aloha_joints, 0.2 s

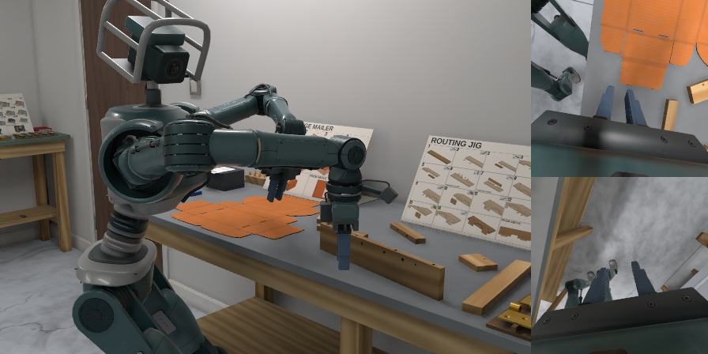R joints 120 60 -123 96 -76 83 -148, 471 -353 147, 0 -1 -100, -2 -100 1, 41. L joints 110 42 -109 122 -70 95 29, 322 190 135, -23 24 -94, 72 69 0, 20. Torso joints 357. Base. Camera 374 -1436 542, -5 98 -21, 100 5 -1
[1.926, 0.730, -1.900, 2.126, -1.221, 1.656, 0.515, 0.18, 2.096, 1.039, -2.139, 1.670, -1.332, 1.445, -2.580, 0.37, 0.357, 0.000, 0.000, 0.000]

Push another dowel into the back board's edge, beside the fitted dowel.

[1.926, 0.732, -1.900, 2.128, -1.222, 1.655, 0.515, 0.18, 2.097, 1.039, -2.139, 1.672, -1.333, 1.446, -2.578, 0.37, 0.357, -0.038, 0.034, -0.029]
